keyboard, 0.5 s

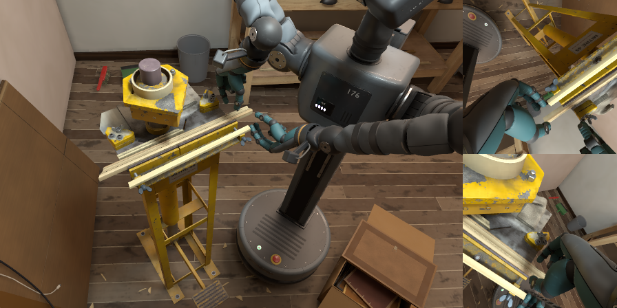R 45 570 607, 13 97 -20, -61 24 76, 15, tips 15 26 124, 15 69 126, 6 43 73, -10 40 66, -22 40 58. L 117 619 590, -63 -1 77, 7 -100 5, 27, tips 15 -26 125, 23 -68 126, 7 -68 125, -10 -40 66, -21 -39 59. Camera 1650, 6 79 61, 100 -8 0

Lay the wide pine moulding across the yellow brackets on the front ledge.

R> a24 r22 s23 k6 q1 l3 L> a24 f4 w31
